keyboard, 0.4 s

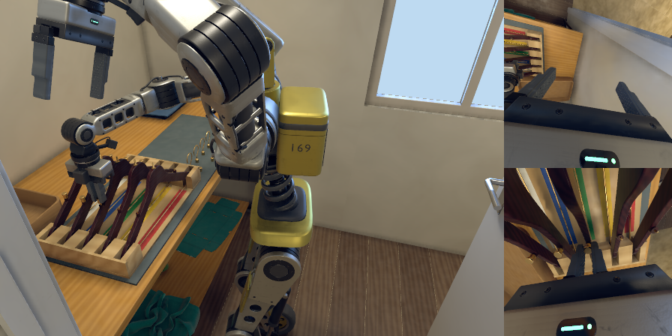R -432 632 791, 0 100 0, 96 0 -29, 13. L -276 208 523, -22 92 -33, -21 -37 -90, 110. Base. Camera 1166, 0 56 83, 100 0 0

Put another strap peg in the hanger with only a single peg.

R> a1 f5 x13
